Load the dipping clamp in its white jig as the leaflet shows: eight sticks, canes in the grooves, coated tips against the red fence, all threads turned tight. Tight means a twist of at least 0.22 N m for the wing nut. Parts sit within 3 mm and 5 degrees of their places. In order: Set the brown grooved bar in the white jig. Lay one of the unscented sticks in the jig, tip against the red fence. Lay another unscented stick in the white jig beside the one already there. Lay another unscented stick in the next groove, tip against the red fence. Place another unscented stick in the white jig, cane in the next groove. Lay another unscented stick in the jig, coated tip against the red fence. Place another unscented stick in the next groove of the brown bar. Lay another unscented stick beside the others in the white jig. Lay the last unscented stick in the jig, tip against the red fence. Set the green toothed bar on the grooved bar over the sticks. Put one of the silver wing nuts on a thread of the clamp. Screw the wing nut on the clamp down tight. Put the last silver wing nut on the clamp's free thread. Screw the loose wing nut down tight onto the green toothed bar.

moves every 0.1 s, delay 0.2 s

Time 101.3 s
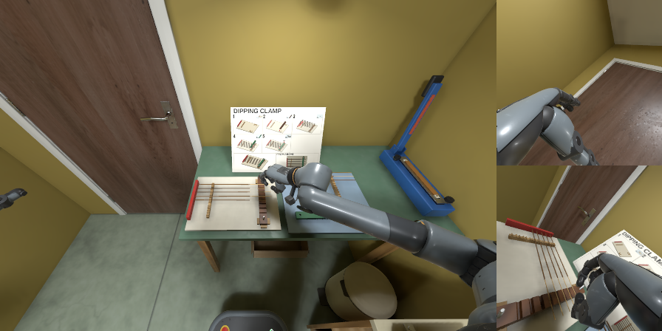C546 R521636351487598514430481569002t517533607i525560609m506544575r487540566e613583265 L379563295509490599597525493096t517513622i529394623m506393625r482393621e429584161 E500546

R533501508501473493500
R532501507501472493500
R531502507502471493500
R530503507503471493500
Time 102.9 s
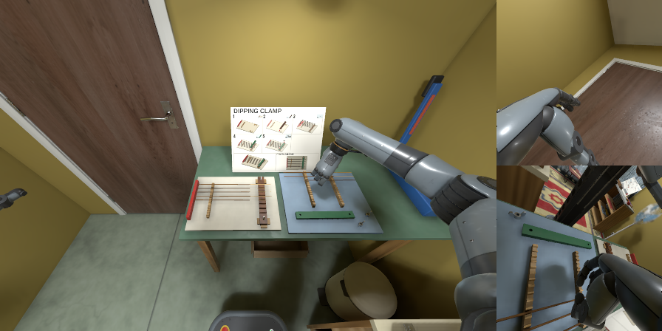C546 R577644368499596529440523424002t517533607i525560609m506544575r487540566e601568287 L379563295509490599597525493096t517513622i529394623m506393625r482393621e430584161 E500546

R500514499
R499505497
hold
hold
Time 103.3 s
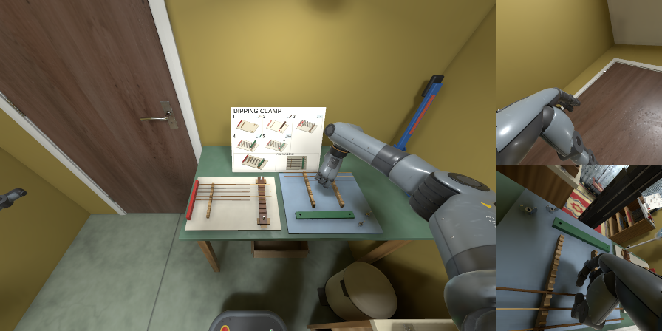C546 R581650372498595531455527415002t517533607i525560609m506544575r487540566e595571291 L379563295509490599597525493096t517513622i529394623m506393625r482393621e430584161 E500546

hold
hold
hold
hold
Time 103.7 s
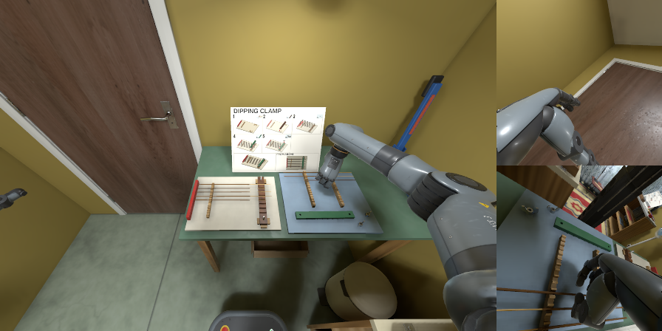C546 R582651372499595531454527416002t517533607i525560609m506544575r487540566e595571291 L379563295509490599597525493096t517513622i529394623m506393625r482393621e430584161 E500546

hold
R494498496
hold
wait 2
R494502496501498501500
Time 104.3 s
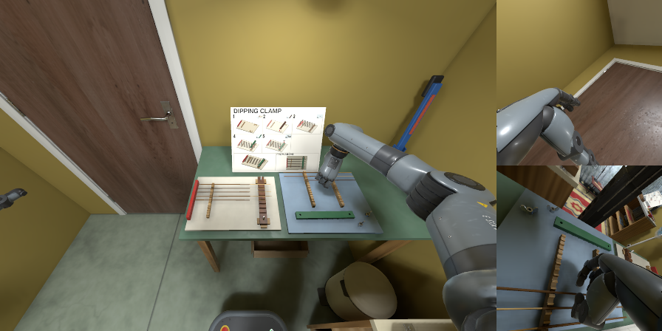C546 R582651372499595531454527416002t517533607i525560609m506544575r487540566e594571291 L379563295509490599597525493096t517513622i529394623m506393625r482393621e430584161 E500546

R494506497502498501500
R493507498
R493505497
R493502495
